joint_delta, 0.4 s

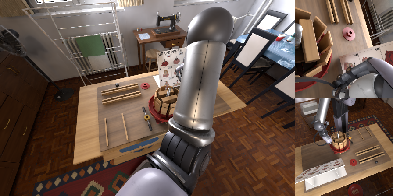R joints 153 32 -60 87 26 -50 -82, 285 -555 233, -41 -1 -91, 91 2 -41, 0, tips 12 33 104, 20 43 105, 7 46 106, -9 31 49. Torso joints 821. Base. Head -46 53. Camera 102 -56 685, 42 -43 -80, -72 -70 0

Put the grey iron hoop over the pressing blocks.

R451290559592572518712500t503520491i497492497m497490495r500500500 B500500500
